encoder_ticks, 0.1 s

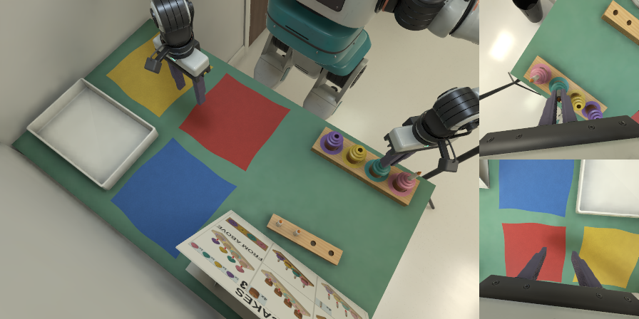R joints 98 27 -89 92 -83 95 -115, 476 -105 915, 0 0 -100, 0 -100 0, 64. L joints 80 99 -74 130 95 -93 81, 287 413 879, 0 0 -100, 77 -64 0, 11. Torso joints 283. Base. Camera 749 289 1590, -28 -23 -93, -64 77 0
3166,2359,1034,3095,1107,3124,739,64,2957,3178,1202,3525,3129,986,2970,11,283,0,0,2048

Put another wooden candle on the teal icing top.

3166,2359,1034,3093,1107,3125,738,64,2950,3179,1194,3526,3121,998,2969,8,283,0,0,2048
